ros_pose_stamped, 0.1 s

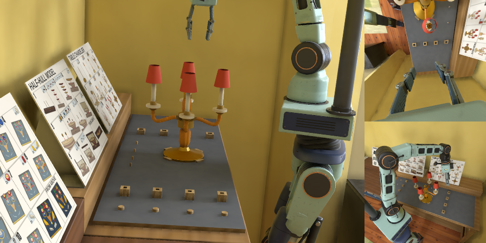R 468 -220 1236, 9 -20 -98, 90 43 0, 62. Base. Camera 8 1759 1418, 24 -94 -26, -96 -26 6
pose: {position: {x: 0.4678, y: -0.2196, z: 1.2359}, orientation: {x: 0.529, y: 0.841, z: -0.059, w: 0.092}}
gripper: {position: 0.0621}
base: {forward: 0.0000, left: 0.0000, turn_left: 0.000}

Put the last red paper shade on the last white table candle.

finished: true
